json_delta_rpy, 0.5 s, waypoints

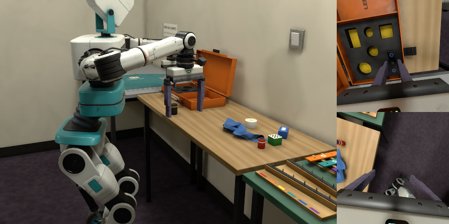R 400 -360 189, 0 0 -100, -87 -50 0, 128. L 383 603 61, 0 0 -100, -93 -37 0, 34. Base. Camera 314 -1599 576, 2 95 -30, 100 -2 -1

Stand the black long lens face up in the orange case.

{"right": {"position": {"x": 0.0, "y": -0.1, "z": 0.0}}, "left": {"position": {"x": -0.5, "y": -57.5, "z": 39.9}, "rotation": {"roll": 0.4, "pitch": 0.1, "yaw": 8.0}, "grip": 0.53}}
